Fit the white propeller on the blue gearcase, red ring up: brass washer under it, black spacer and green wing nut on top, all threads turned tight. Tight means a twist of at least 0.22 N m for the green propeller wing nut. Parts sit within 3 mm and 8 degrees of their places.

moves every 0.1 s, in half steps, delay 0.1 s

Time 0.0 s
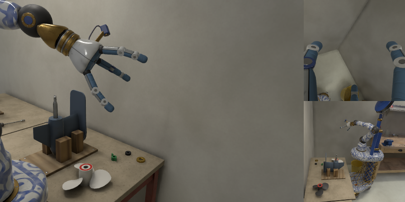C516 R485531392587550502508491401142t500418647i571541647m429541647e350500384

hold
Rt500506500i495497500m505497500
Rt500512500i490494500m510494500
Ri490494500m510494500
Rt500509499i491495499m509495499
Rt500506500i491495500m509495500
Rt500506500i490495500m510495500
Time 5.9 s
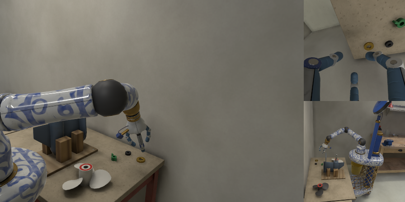C516 R501621483528593524478482596056t500464647i531518646m469518646e473542390

B509526469
B504511486
hold
hold
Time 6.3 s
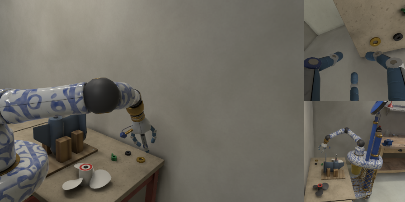C516 R505621483530593522486482597056t500464647i531518646m469518646e470542392

hold
hold
hold
R499508510497500503500
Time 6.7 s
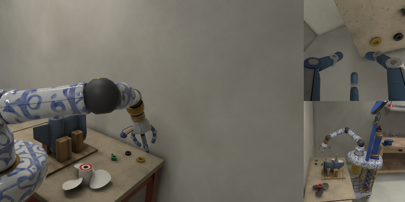C516 R505621482530593522486482597056t500464647i531518646m469518646e470542392

R497518521495500506500
R495532539491500513500
R492544554487500518500
R492554567484500521500
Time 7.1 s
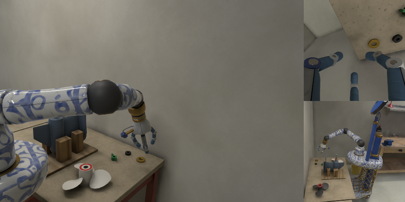C516 R504627488523596517487486598056t500464647i531518646m469518646e471547404

R490558571483500522500e486562616
R490556566484500521500e476566615
R491552556487500518500
R493540542489500512500
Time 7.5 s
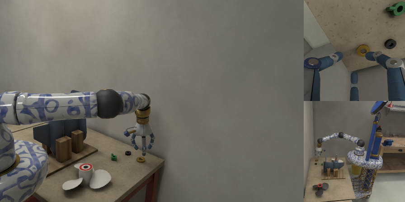C516 R502638501508600506489495599056t500464647i531518646m469518646e468558423

R497530527493500508500
R500528516496500505500
R501530508
R500530503
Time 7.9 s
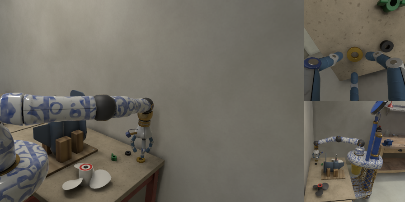C516 R500647508499600500489500599056t500464647i531518646m469518646e461567439

R500530500
R501528498
R501522498
R500512500
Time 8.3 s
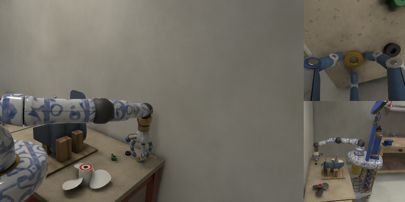C516 R500653508500600500489500599056t500464647i531518646m469518646e460571441

hold
R500500500
hold
Rt500503500i498499500m502499500
Rt500505500i496498500m504498500
R500500500t500505500
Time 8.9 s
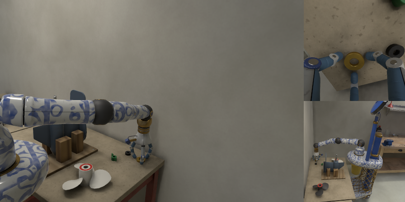C516 R500654508500600500489500599056t500464647i531518646m469518646e460571441

Rt500505500i496498500m504498500
Rt500505500i496498500m504498500
Rt500505500i496498500m504498500
Rt500500499i501500500m504498500
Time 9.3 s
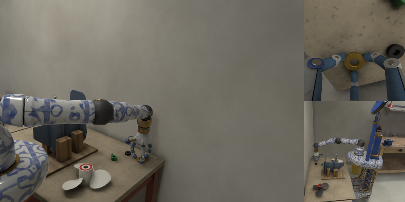C516 R500654508500600500489500599045t500470647i527516646m474515646e460571441

Rt500502499i499499499m501499499
Rt500506498i494496498m505497498
Rt500510497i489494496m508495496
Ri489493496m509495497
hold
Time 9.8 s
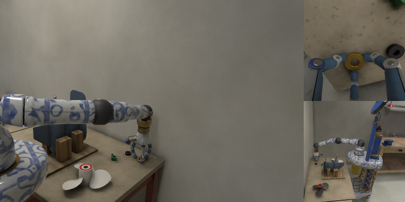C516 R500654508500600500489500599041t500472646i525516646m476514646e459571441

hold
R500490500
R500478500
R498458499500498500500
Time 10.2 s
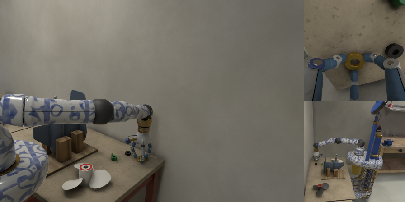C516 R500653508500600500489500599041t500472646i525515646m476514646e460571441

R497440500501498498500e515466474
R487420499509498492500e533446441
R474406496516496485500e538424414
R463406491521494479500e532416409
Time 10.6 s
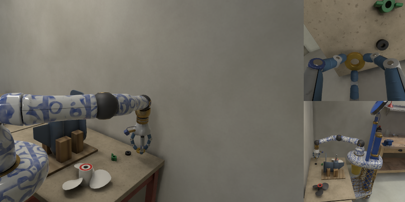C516 R498636508507600507486494599041t500472646i525515646m476514646e466558429

R454414492525494477500e523422411
R447416493526494480500e509424423
R438414491521492482500e500430436
R433416492515492489500e494440455
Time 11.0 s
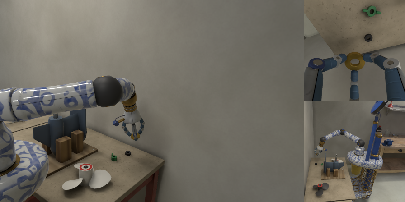C516 R488619507521595523480481596041t500472646i526515646m476514646e469544415

R430418495507492498500e488444471
R430422495502492501500e485450487
R425422495500492503500e484454491
R425426495499492504500e484458491
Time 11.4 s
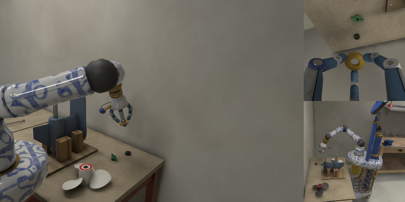C516 R473602505524593529474477594041t500472646i526515646m476514646e467532408

R420428494499490504500e481458497
R417432494499490504500e480460498
R415434494499492504500e480464501
R415438494499492504500
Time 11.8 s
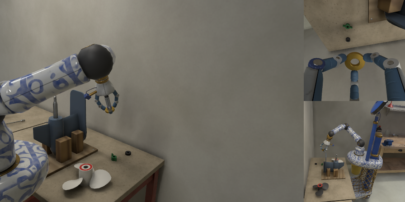C516 R455587504520593530468477592041t500472646i526515646m476514646e463522406

R410440493499490507500
R407444493498490509500
R406450495495492509500e480476525
R402454496485492511500e479482545
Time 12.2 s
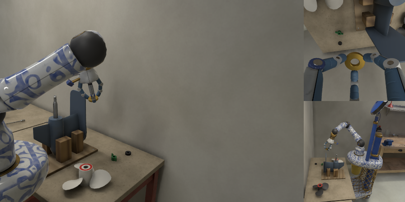C516 R436574502514594530463477590041t500472646i526515646m476514646e458514407

R402460496476492516500
R399468497470492516500i491492497m509496497
R398476495468492512500
R403486495474494509500e461494575
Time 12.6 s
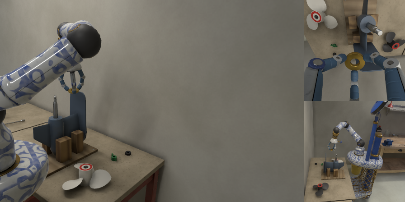C516 R411567500503599510459492591041t500472646i526515646m477514646e449508423

R415494497481496507500
R439498497488496505500i489493496
R462500498
R483502498
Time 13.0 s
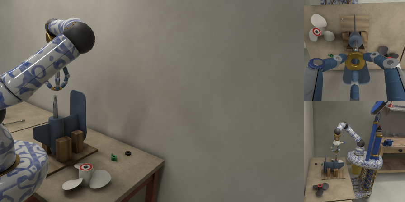C516 R397566499500600500457500590041t500472646i526515647m477515646e443508432

R496500499
hold
hold
R501510498
R504524495
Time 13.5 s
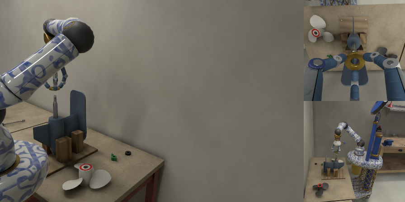C516 R396567499500600500457500590041t500472646i526515647m477515646e443508432

R504532495i488494496m507495497
R503532497
R501530498e509514505
R500524500e508514507
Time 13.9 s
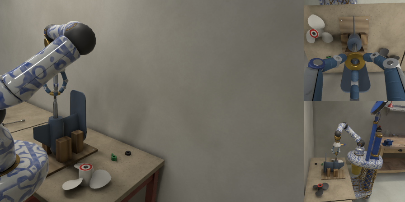C516 R397573498500600500457500590041t500472646i526515647m476514646e444509432

R500512500
hold
hold
hold
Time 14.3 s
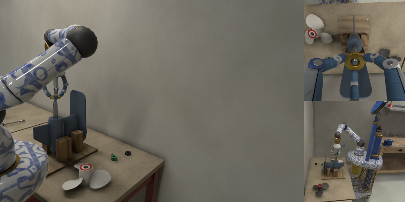C516 R397576498500600500457500590041t500472646i525515647m476514646e446511433

R500510500
R498522499
R498530499
R498538499
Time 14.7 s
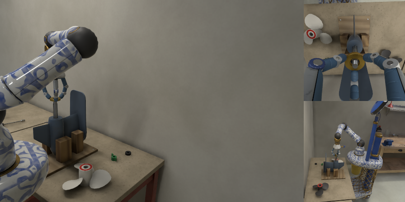C516 R397579498500600500457500590041t500472646i525515647m476514646e446512433

R498544499
R500546500t500507498i489492495e508520512
R500544500e509522514
R500542500e506518511
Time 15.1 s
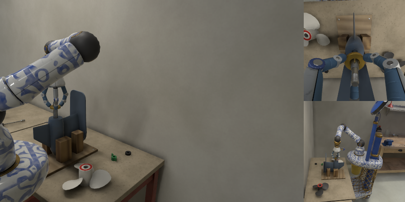C516 R396590498500600500457500590041t500472646i525515646m476514646e448516436

R500534500e503512508
R500524500e503510505
R501520498
R501516498
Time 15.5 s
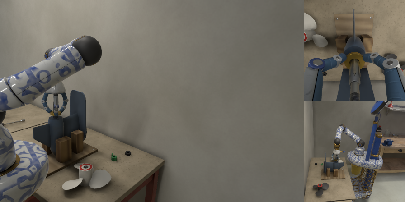C516 R396596498500600500457500590041t500472647i525515646m476514646e448518437

R500508500i491493496m509497497
R500502500
hold
hold
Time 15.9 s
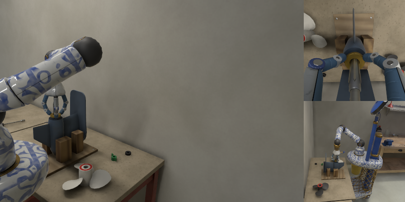C516 R396598498500600500457500590041t500472647i525515646m476514646e449519438

Rt500504499i495496498m504498499
R500500500500498500500t500499500i499500500m500499500
Ri501501500m499500500
Rt500498500i501501500m498501500
Rt500493500i507504500m493504500
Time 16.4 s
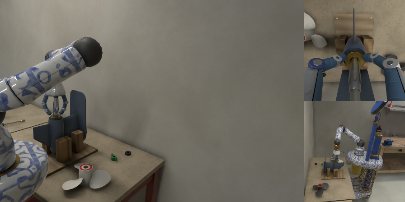C516 R396598498500600500456500590041t500471647i525515646m476514646e449519438

R501496498t500488500i511506500m489507500
R501486498t500488500i511506500m489507500
R498470499
R498444499t500496500e494480489
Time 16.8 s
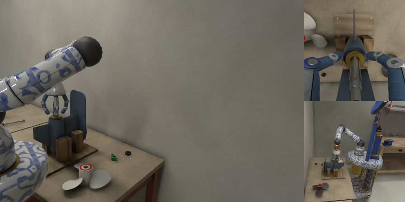C516 R397597498500600500456500590062t500461647i534520646m467519646e448518437

R500420500e491474486
R500404500e485468484
R503398497e484466478
R523408477504502498500e498466451
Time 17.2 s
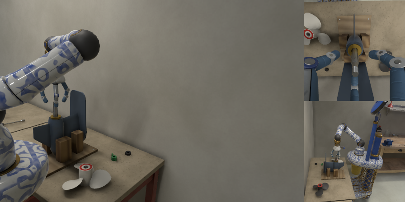C516 R397581498500600500456500590070t500457647i538522646m463522646e447513434

R544430456513504498500e519474418
R563468438521504494500e538490390
R571512432525504493500e546508375
R569544433528506490500e540520376
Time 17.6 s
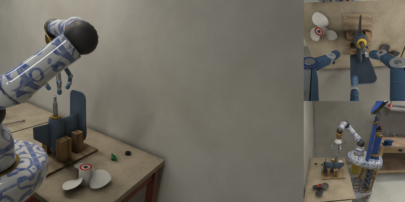C516 R405567490502599510458492590070t500457647i538522646m463522646e450507417

R561564439523506489500e533528390
R552574447515506489500e523530416
R549580450507506492500e517530435
R549584453495508496500e517530456
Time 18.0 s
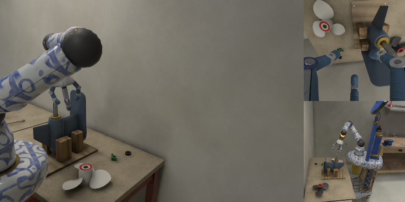C516 R420581475511595528461479590070t500457647i538522646m463522646e459515389

R547588456487508499500
R546590460480506504500
R544588462479506506500e520536496
R543590463483506504500e521540494
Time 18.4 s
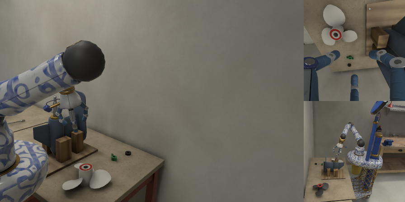C516 R431601466511598517466487593070t500457647i538522646m463522646e463523385

R540588463489506504500e516540488
R537584464e513542482
R532574467497504500500e513538477
R524554476
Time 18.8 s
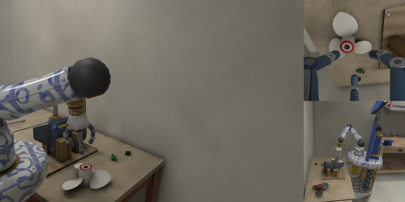C516 R439620457509599510469493595070t500457647i538522646m463522646e466532381

R516530485
R507512492
R501502498
hold
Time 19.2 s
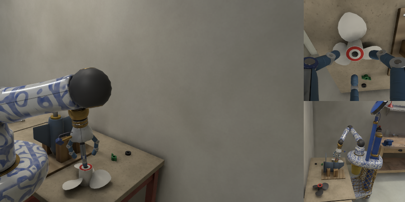C516 R442627455509599510470493595070t500457647i538522646m463522646e466534380

hold
R503506503497502503500
R503514505493502505500
R505522510489500509500
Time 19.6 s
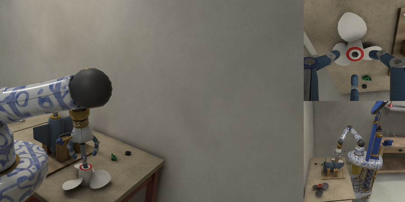C516 R442628455508599508471494596070t500457647i538522646m463522646e467534380

R506530511488500511500
R506532508491502508500
R503532503495502506500e509528514
R502530501e508526507
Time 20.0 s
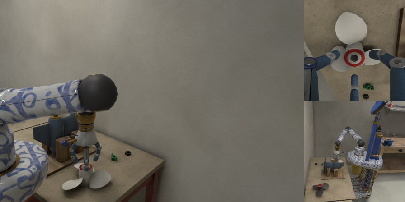C516 R443635457500600500472500596070t500457647i538522646m463522646e470540387

R500530500e505520510
R500526500e505518507
R500522500
hold
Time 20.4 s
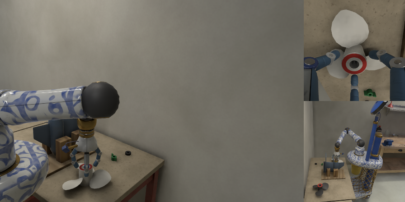C516 R443640457500600500472500596070t500457647i538522646m463522646e471543388

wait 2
R500500500
Rt500503500i498499501m502499501
R500500500500498500500t500505500i496498501m504497501
Rt500505500i496498500m504497500
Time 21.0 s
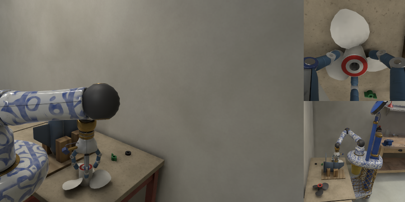C516 R443641457500600500471500596067t500459647i537521647m464521647e471544388

Rt500505500i495497500m504497500
Rt500505500i495497500m505497500
Rt500505500
Rt500505500i495497500m505497500
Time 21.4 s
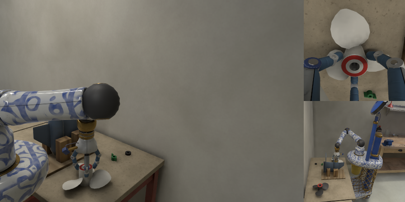C516 R443641457500600500471500596056t500464647i532518647m469518647e471544388

Rt500501500i499499500m505497500
Rm505497500
Rt500505498i494496498m505497498
Rt500512496i486492495m512493495
Rt500518494i478487491m519489491
Rt500519494i478487491m520488491
Rm520489491
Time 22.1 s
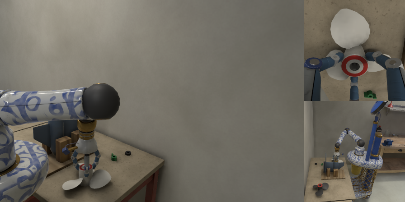C516 R444642457500600500471500596050t500467646i529518646m473515646e471544388

R498490499
R497476500t500517494i479486491
R499452502
R502430501501502498500e486460485
R497404503505506494500e480448474
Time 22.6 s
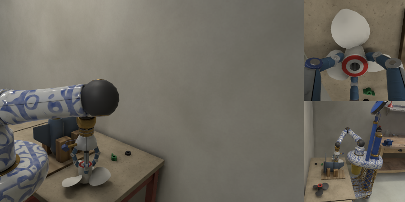C516 R443636457500600500471500596050t500467646i529518646m473515646e470541387

R490388505509508492500e473436471
R485384508515508489500e467434468
R481388513519508487500
R477392517522510487500
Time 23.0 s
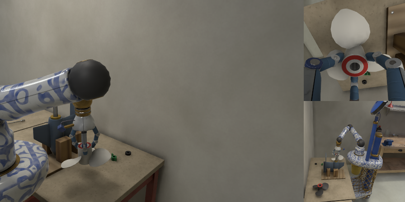C516 R441611459508599509477493597050t500467646i530518646m473515646e462524379

R473392522523510489500e466452475
R469394526519510493500e474464485
R466398529515510498500
R461400535511510502500
